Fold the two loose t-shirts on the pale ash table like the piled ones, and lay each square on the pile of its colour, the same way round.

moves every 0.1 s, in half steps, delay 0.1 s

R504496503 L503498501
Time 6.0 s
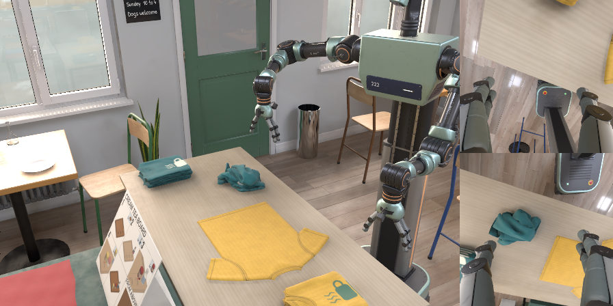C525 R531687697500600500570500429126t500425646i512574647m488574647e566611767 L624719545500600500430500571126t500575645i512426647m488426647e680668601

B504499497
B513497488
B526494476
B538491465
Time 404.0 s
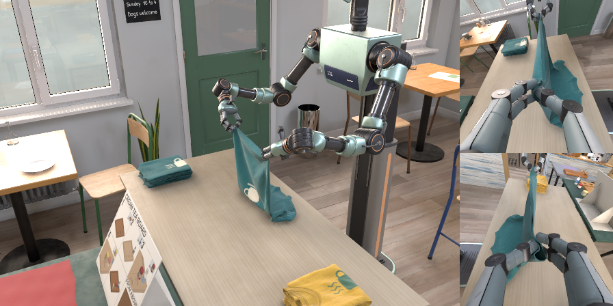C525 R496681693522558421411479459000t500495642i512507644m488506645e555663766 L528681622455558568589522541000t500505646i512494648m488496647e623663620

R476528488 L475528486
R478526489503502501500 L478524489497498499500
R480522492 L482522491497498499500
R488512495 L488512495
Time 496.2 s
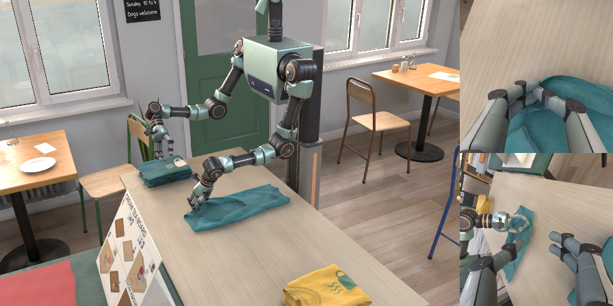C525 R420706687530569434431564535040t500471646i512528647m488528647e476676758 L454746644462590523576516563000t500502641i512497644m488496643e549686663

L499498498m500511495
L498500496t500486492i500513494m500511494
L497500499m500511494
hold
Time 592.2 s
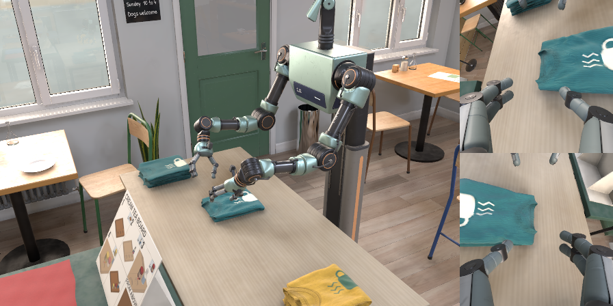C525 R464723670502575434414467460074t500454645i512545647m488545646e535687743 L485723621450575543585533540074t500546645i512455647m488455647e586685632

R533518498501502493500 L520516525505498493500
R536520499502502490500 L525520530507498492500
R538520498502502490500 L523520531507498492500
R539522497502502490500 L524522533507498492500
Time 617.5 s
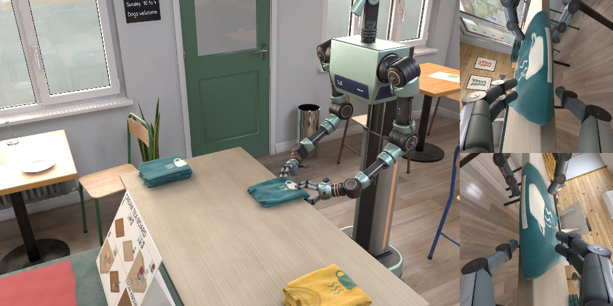C525 R559753701462526411469406486059t500462645i512538646m488538646e639692783 L571753673408526528531594514057t500537645i512463647m488463646e685692684

R505498502t500506500i500495500m500496500 L505496502t500492499i500507500m500507500
R505496502t500512498i500490499m500491499 L505496502t500498501i500503501m500503501
Rt500501500i500499500m500499500 Lt500494500i500504500m500504500
R504496503t500507499i500494499m500493499 L504498503t500488497i500509498m500509498
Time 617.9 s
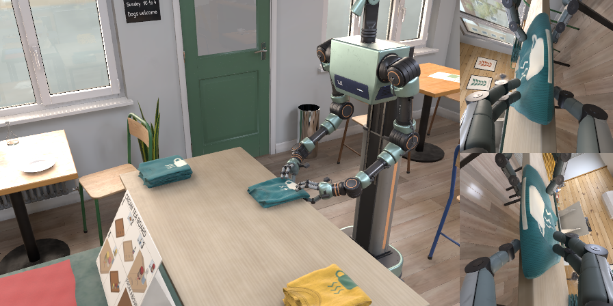C525 R559752701462526411469406486042t500472644i512531646m488531646e640692783 L572752673408526528531594514045t500531645i512469647m488469647e686692685

Rt500498501i500498500m500498500 L504498503t500497500i500503500m500502500
R504498503t500502501i500496501m500496501 L504498503t500493498i500507499m500507499
Ri500500501m500500501 L504498503t500501501i500500501m500500501
R504498503t500508498i500495499m500495499 Lt500492498i500506499m500507499
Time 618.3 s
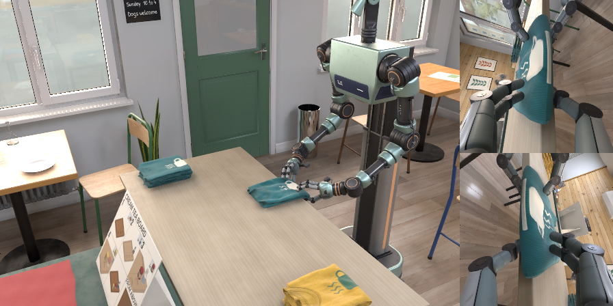C525 R560752701462526411469406486039t500472645i512528646m488528646e640691783 L573752674408526528531594514034t500525644i512473646m488473646e686692685

Rt500501500i500498500m500499500 L503498501t500484495i500512497m500512497
R504500500t500506499i500494499m500494499 L503498501t500478492i500518495m500517495
R504500500t500513496i500488497m500488497 L504500503t500482493i500516495m500515495
Rt500523491i500481494m500481494 L504500503t500488496i500512497m500512497
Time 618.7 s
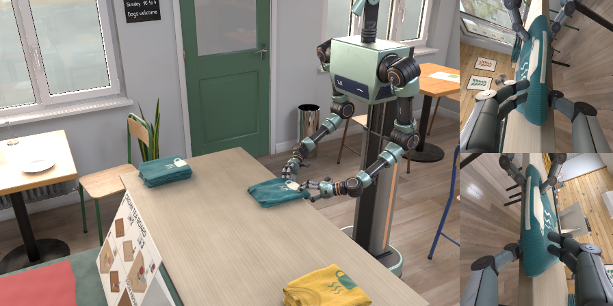C525 R560752701462526411469406486030t500477645i512524646m488524646e640691783 L573752674408526528531594514006t500508639i512486643m488485643e686692685

R504498503t500521491i500482494m500483494 Lt500493498i500508498m500509498
Rt500515494i500487496m500487496 L504498500t500491497i500509498m500510498
R504500503i500489497m500489497 L504498500m500511497
R504498503t500511496m500488497 L503498501t500487495i500512496m500513496
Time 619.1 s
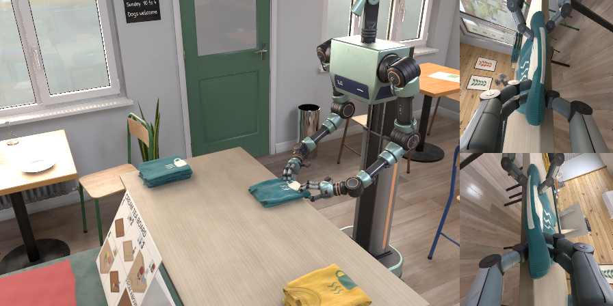C525 R561752702462526411469406486004t500492640i512513643m488513643e641691783 L574752674408526528531594514005t500508641i512487644m488486645e687692686

Rt500512495i500488496 L501498502t500486494i500513495m500514495
Ri500487496m500487496 Lt500485493i500514494m500515494
R500498500t500514494m500486495 Lt500485492i500515494m500516494
Rt500514493i500486495
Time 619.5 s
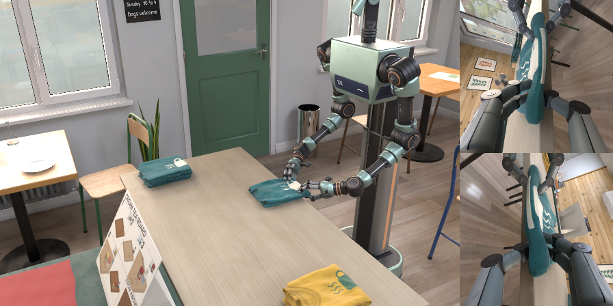C525 R561752702462526411469406486003t500492642i512512645m488512645e641691784 L574752674408526528531594514004t500508642i512487645m488486646e687692686

Rt500515493
Ri500485494m500485494 Lt500484492
Li500515494
Rt500516492
Lm500517493
Li500516493
Ri500484493m500484494
hold
hold
hold
R503500501 L503498501
Rt500517491
Rm500484493
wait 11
R500486500502500499500 L500486500
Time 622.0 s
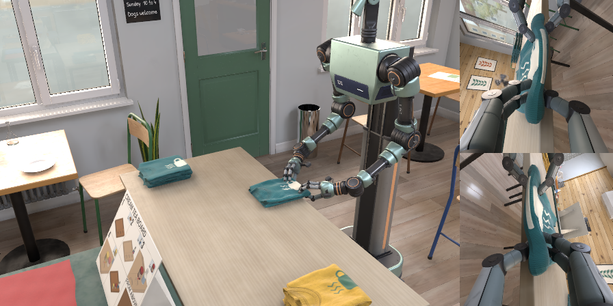C525 R561752702462526411469406486003t500492642i512512645m488512645e641691784 L574752674408526528531594514004t500508642i512487645m488486646e687692686

R500472500501500497500 L500472500501500497500
R500460500501500497500 L500462500503500496500
R500458500503500496500 L500458500503500496500
R497454499503500496500 L497454499503500496500
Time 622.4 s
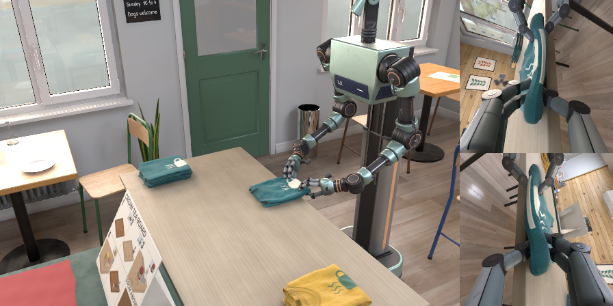C525 R561747702462527412468407485003t500492642i512512645m488512645e644690784 L574747674408528528533593515004t500508642i512487645m488487646e689691687

R495450498502500495500 L495452498503500496500
R491448496502498495500 L491448496502500495500
R488446495502500495500 L488446495503500494500
R486446494503500492500 L486446494503500494500
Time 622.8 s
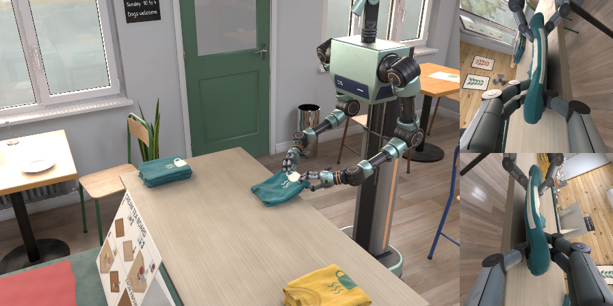C525 R560736701464531412464408483003t500492642i512512645m488512645e648689784 L572737673409531529536592517004t500508642i512487645m488487646e692690690

R482442491503500492500 L482442491503500494500
R477440490503500492500 L478440489503500494500
R476442488504500491500 L476440488504500491500
R473440487504500491500 L473440487504500491500
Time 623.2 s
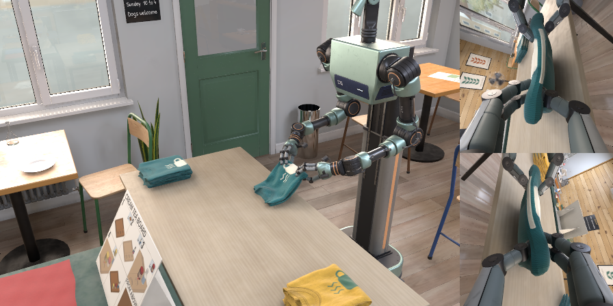C525 R556725699465535413459411481003t500492642i512512645m488511645e647689781 L568725672411535530541589519004t500508642i512487645m488487645e689690690

R469438485503500494500 L467438486504500491500
R465440485502500495500 L465440485
R464440483 L464442483
R461442482501500497500 L461442482502500499500
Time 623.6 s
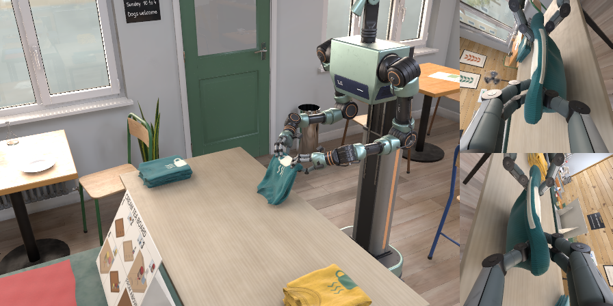C525 R549713696467538414454414479003t500492642i512512645m488511645e640691777 L561713668413539530546587521004t500508642i512487645m488487645e682693687

R460444480 L460442480
R456444480502500499500 L457444479501500497500t500483491
R452446478 L455446479
R452450478501500497500 L452450478
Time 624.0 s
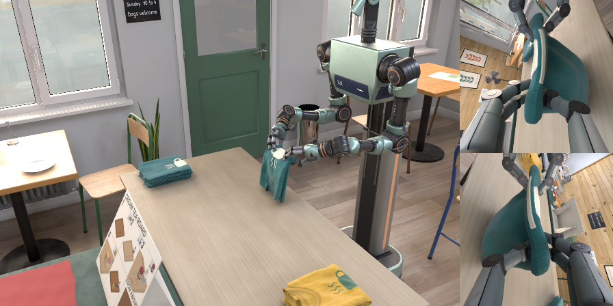C525 R541703692468539414453414478003t500492642i512512645m488511645e632693772 L554703665413539531547586522004t500508642i512487645m488487645e673694684

R449452477 L448452475502500499500
R447454476500500500500 L447456476
R446458474499500503500 L446458474499500503500
R443462474498500505500 L446462474497500504500
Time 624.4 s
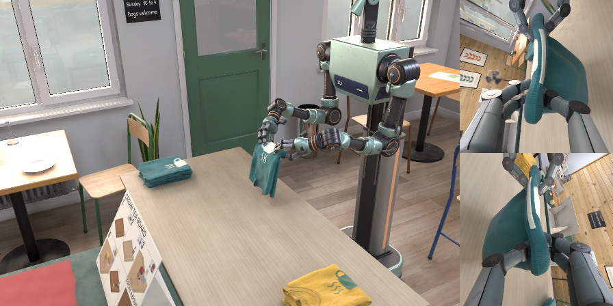C525 R528692687468540414452415478003t500491642i512512645m488511645e615693766 L541692659414540531548585522004t500508642i512487645m488487645e657694675

R443466474497500506500 L443466474497498506500
R441470474497500506500 L440470473497498506500
R440474473497500506500 L440474473497500506500
R440476473497500506500 L442476472497500506500
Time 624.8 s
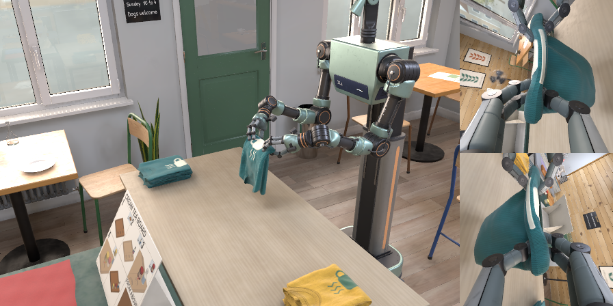C525 R516686681467537413456413479003t500492642i512512645m488511645e601691762 L529686653412537530544587521004t500508642i512487645m488487645e645691669

R442480472498498505500 L442478472498498505500
R441482474498500505500 L442480472498498505500
R443484474497500506500 L443484474497498506500
R446486474497500506500 L446488474497500506500
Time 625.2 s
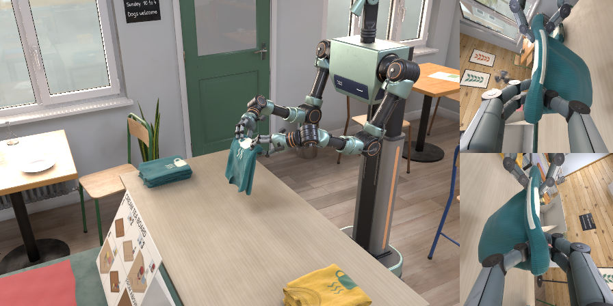C525 R503682675466535413459411481003t500492642i512512645m488511645e589687759 L516682647411534529541589520004t500508642i512487645m488487646e635686663

R446488474498500505500 L447488476497500506500
R447488476498500505500 L448488475
R448492478497500506500 L449490477498498505500
R450492479497500506500 L452492478497498506500
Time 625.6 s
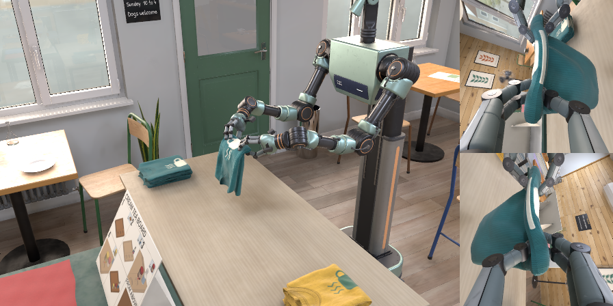C525 R491680669465532412463409482003t500492642i512512645m488511645e579681756 L504680642410532528538591518004t500508642i512487645m488487646e626680658

R453494480497500506500 L455494479497498506500
R456494480 L457494478496500505500
R458496481497500504500 L458494481497500504500
R464494483498500505500 L462494484498500505500
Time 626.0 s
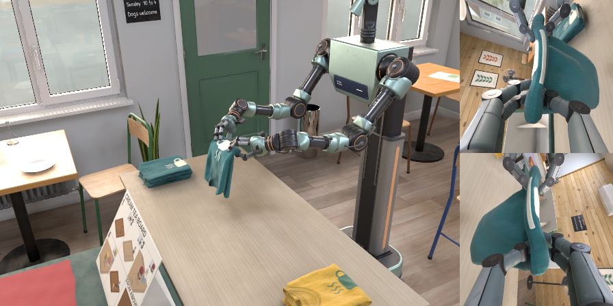C525 R481679665464529411466407484003t500492642i512512646m488511645e571674753 L494679637408529527534593516004t500508642i512487646m488487646e619673654

R465496485498500505500 L465496485498498505500
R468494487 L469496485497498504500
R474494489499500503500 L475496486
R486496494i500483493 L487496493
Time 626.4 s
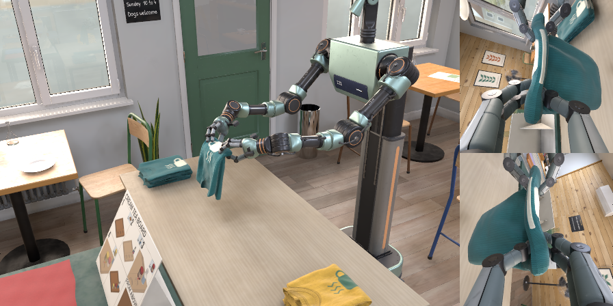C525 R473679661464527411468406485003t500492642i512512646m488511645e564667750 L486679634407527526531594515004t500508642i512487646m488487646e613667650

hold
L504496503
R505496502
hold
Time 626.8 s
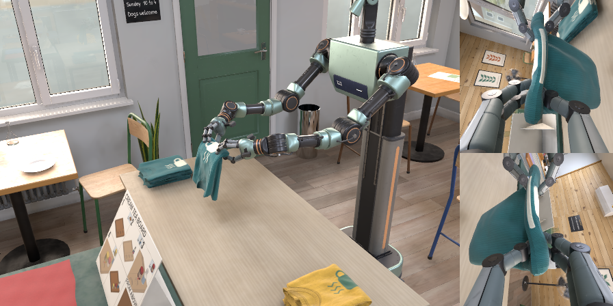C525 R471679661464526411469406485003t500492642i512512646m488511645e564666750 L485679633407527526531594515004t500508642i512487646m488487646e612666650

L503496501
R504496500 L503494501
hold
hold
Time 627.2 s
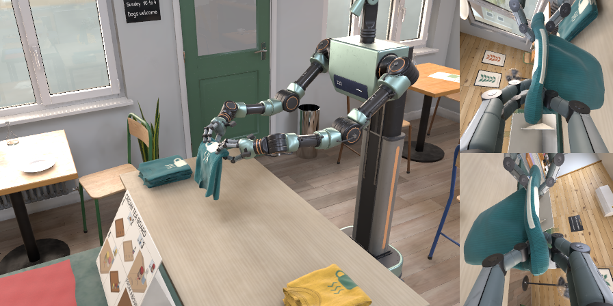C525 R471679660464526411469406485003t500492642i512512646m488511645e564666750 L484679633407527526531594515004t500508642i512487646m488487646e612666650

hold
hold
hold
hold
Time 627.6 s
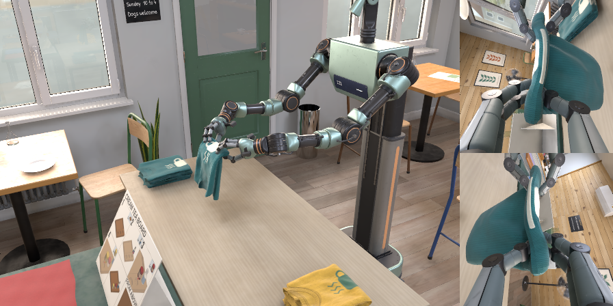C525 R472679660464526411469406485003t500492642i512512646m488511645e564666750 L485679633407527526531594515004t500508642i512487646m488487646e612666650

hold
hold
hold
L504496503
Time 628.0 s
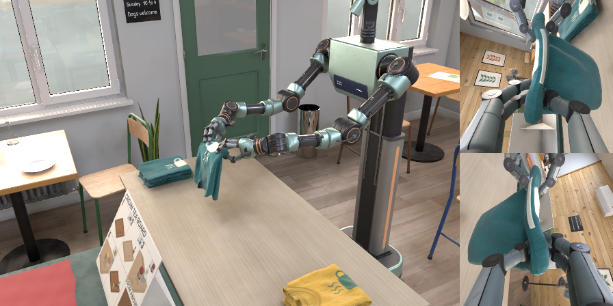C525 R472679660464526411469406485003t500492642i512512646m488511645e564666750 L485679633407527526531594515004t500508642i512487646m488487646e612666650

hold
hold
hold
hold
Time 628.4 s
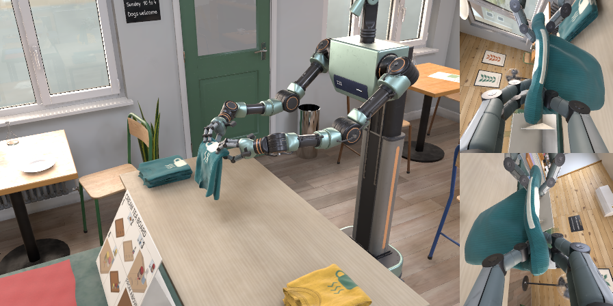C525 R472679660464526411469406485003t500492642i512512646m488511645e564666750 L485679633407527526531594515004t500508642i512487646m488487646e612666650

hold
hold
hold
hold
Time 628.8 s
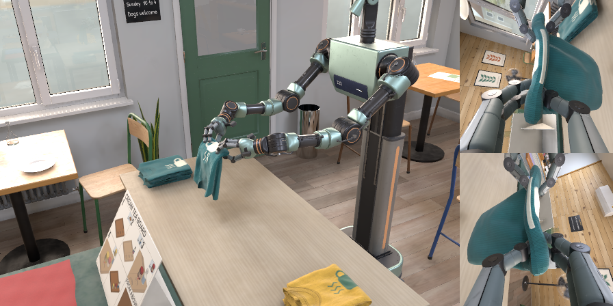C525 R472679660464526411469406485003t500492642i512512646m488511645e564666750 L485679633407527526531594515004t500508642i512487646m488487646e612666650

hold
hold
hold
B502495500
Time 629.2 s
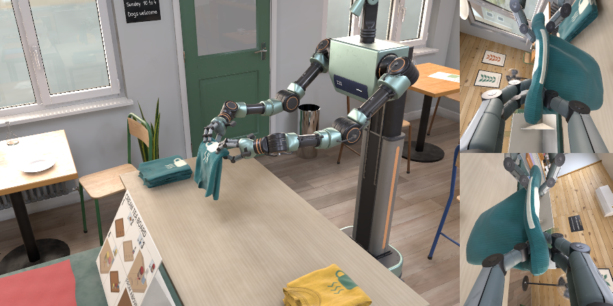C525 R472679660464526411469406485003t500492642i512512646m488511645e564666750 L485679633407527526531594515004t500508642i512487646m488487646e612666650

B506487500
B510477500
L497498508498500501500 B513469500
B516461500
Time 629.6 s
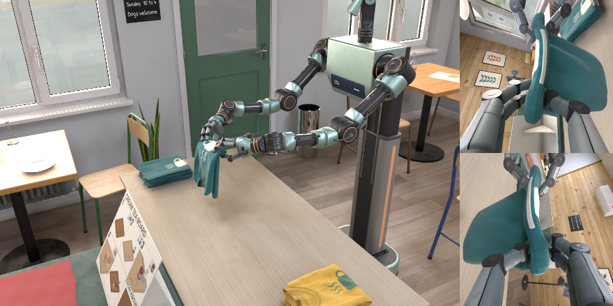C525 R465679665464527411469406485003t500492642i512512646m488511645e557666756 L479678638407526526531594515004t500508642i512487646m488487646e606666656

L499498507 B520454500
B523448500
B524443500
B526438500
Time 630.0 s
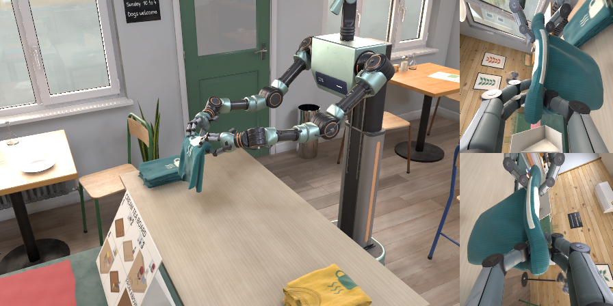C525 R451679678464527411469406485003t500492642i512512646m488511645e545666766 L464679651407526526531594515004t500508642i512487646m488487646e594666666

B528435501
B529433500
B528433500
L504496500 B528432500
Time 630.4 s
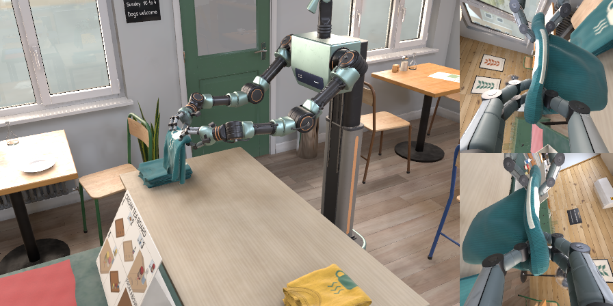C525 R425679700464527411469406485003t500492642i512512646m488511645e517666790 L438679673407526526531594515004t500508642i512487646m488487646e566666690

B527436501
B526439500
B525443500
B522448500
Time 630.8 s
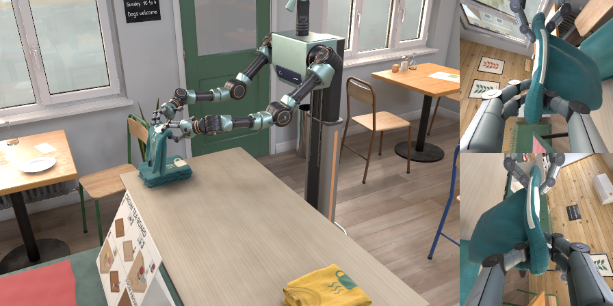C525 R404679719464526411469406485003t500492642i512512646m488511645e496666808 L417679692407526526531594515004t500508642i512487646m488487646e545666709

B519455500
B516462500
B513470500
B510478500
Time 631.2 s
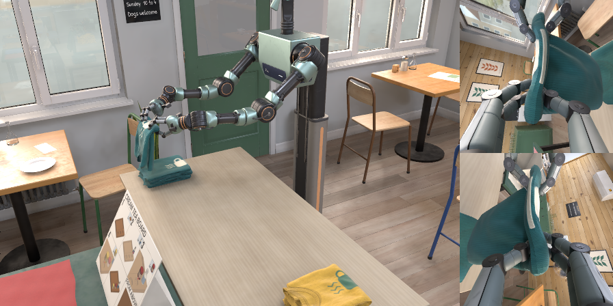C525 R390679731464526411469406485003t500492642i512512646m488511645e483666820 L403679704407526526531594515004t500508642i512487646m488487646e532666720

B506487500
hold
hold
hold
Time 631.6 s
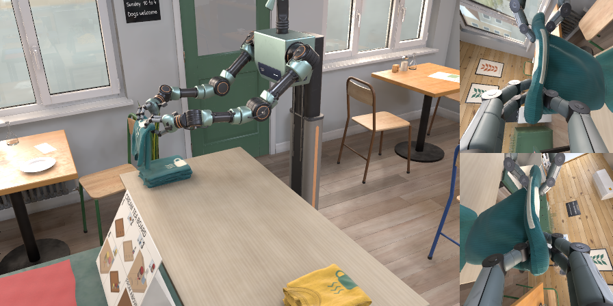C525 R387679733464526411469406485003t500492642i512512646m488511645e480666822 L401679706407526526531594515004t500508642i512487646m488487646e529666723

hold
hold
hold
hold
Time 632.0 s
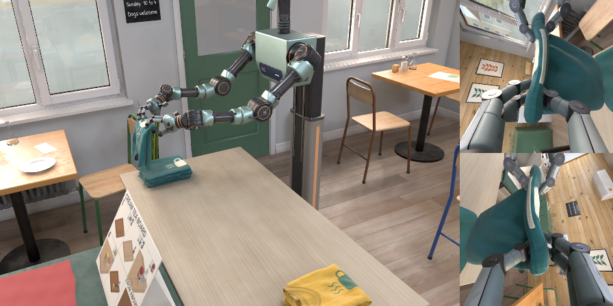C525 R388679733464526411469406485003t500492642i512512646m488511645e480666822 L401679705407526526531594515004t500508642i512487646m488487646e529666723

hold
hold
hold
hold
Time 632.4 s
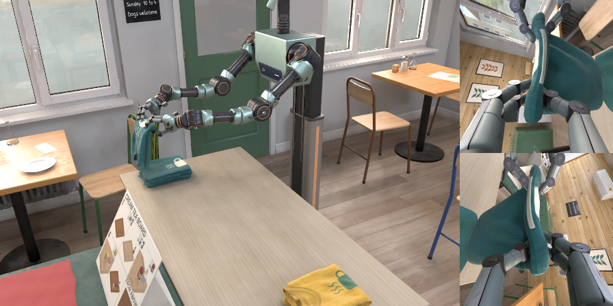C525 R388679733464526411469406485003t500492642i512512646m488511645e480666822 L401678705407526526531594515004t500508642i512487646m488487646e529666723

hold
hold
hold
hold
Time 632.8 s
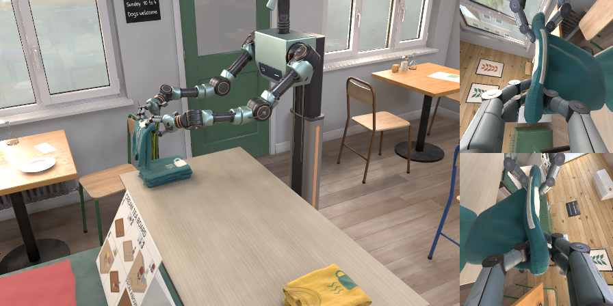C525 R388679733464526411469406485003t500492642i512512646m488511645e480666822 L401679705407526526531594515004t500508642i512487646m488487646e529666723

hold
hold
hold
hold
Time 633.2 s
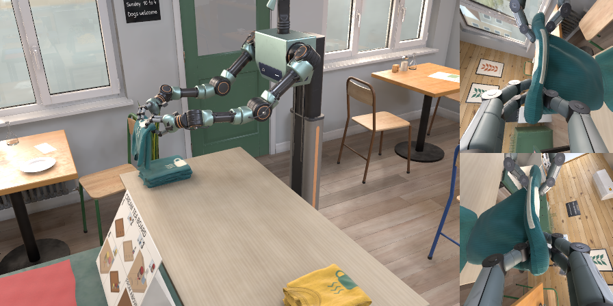C525 R388679733464526411469406485003t500492642i512512646m488511645e480666822 L401679705407526526531594515004t500508642i512487646m488487646e529666723

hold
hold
R496502502 L498502501
R492506502499500503500 L494508501499500503500
R488510504 L490510503
